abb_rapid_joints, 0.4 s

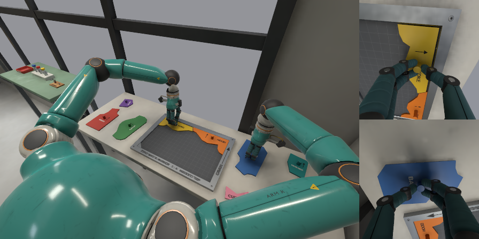R joints 125 82 -101 95 108 -81 -136, 530 -329 27, -3 0 -100, -99 16 3, 7, tips 0 -12 144, 12 13 146, -12 11 145. L joints 133 49 -103 84 -59 74 56, 540 64 33, -9 -9 -99, 100 2 -9, 4, tips 0 11 145, 12 -11 147, -12 -9 146. Torso joints 390. Base. Camera 12 -284 597, 64 39 -66, 50 -86 -2
T_ROB_R: MoveAbsJ [125.2,82.2,-100.8,94.7,107.8,-80.7,-136.0], vmax, fine, tool0;
T_ROB_R: g_MoveTo 7.2;
T_ROB_R: Set_thumb [0.0,-12.3,144.3];
T_ROB_R: Set_index [11.5,12.8,145.8];
T_ROB_R: Set_middle [-11.5,11.2,145.5];
T_ROB_L: MoveAbsJ [132.7,48.7,-102.7,83.9,-58.6,74.3,56.4], vmax, fine, tool0;
T_ROB_L: g_MoveTo 4.3;
T_ROB_L: Set_thumb [0.0,11.1,145.3];
T_ROB_L: Set_index [11.5,-11.4,146.8];
T_ROB_L: Set_middle [-11.5,-9.3,146.0];
Set_torso [389.6];
Set_base [0.0,0.0,0.0];

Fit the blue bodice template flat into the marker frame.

T_ROB_R: MoveAbsJ [125.6,82.3,-100.5,94.5,108.0,-81.3,-136.0], vmax, fine, tool0;
T_ROB_R: g_MoveTo 4.1;
T_ROB_R: Set_thumb [0.0,-11.3,144.3];
T_ROB_R: Set_index [11.5,10.8,145.8];
T_ROB_R: Set_middle [-11.5,10.2,145.5];
T_ROB_L: MoveAbsJ [132.4,48.5,-102.7,83.0,-58.7,74.5,55.6], vmax, fine, tool0;
T_ROB_L: g_MoveTo 0.0;
T_ROB_L: Set_thumb [0.0,7.9,144.3];
T_ROB_L: Set_index [11.5,-6.7,145.5];
T_ROB_L: Set_middle [-11.5,-8.3,145.9];
